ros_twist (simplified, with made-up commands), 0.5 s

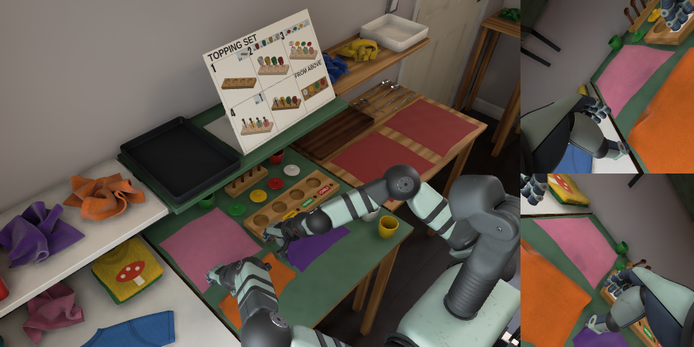R 558 53 100, 0 0 -100, 100 -1 0, 55, tips 12 5 104, 18 73 105, 3 73 105, -11 74 102. L 555 252 99, -1 -1 -100, -100 0 1, 55, tips 12 -6 105, 18 -73 106, 4 -74 105, -11 -73 103. Base. Camera -8 626 1165, 54 -49 -69, -68 -73 -1

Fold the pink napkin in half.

right_twist: {linear: {x: 0.000, y: -0.001, z: 0.000}, angular: {x: 0.00, y: 0.00, z: 0.00}}
right_gripper: {position: 0.056}
right_thumb: {thumb_x: 0.000, thumb_y: 0.000, thumb_z: 0.000}
right_index: {index_x: 0.000, index_y: 0.000, index_z: 0.000}
right_middle: {middle_x: 0.000, middle_y: 0.000, middle_z: 0.000}
right_ring: {ring_x: 0.000, ring_y: 0.000, ring_z: 0.000}
left_twist: {linear: {x: 0.000, y: -0.001, z: 0.000}, angular: {x: 0.00, y: 0.00, z: 0.00}}
left_gripper: {position: 0.056}
left_thumb: {thumb_x: 0.000, thumb_y: 0.000, thumb_z: 0.000}
left_index: {index_x: 0.000, index_y: 0.000, index_z: 0.000}
left_middle: {middle_x: 0.000, middle_y: 0.000, middle_z: 0.000}
left_ring: {ring_x: 0.000, ring_y: 0.000, ring_z: 0.000}
cmd_vel: {linear: {x: 0.091, y: 0.041}, angular: {z: 0.004}}
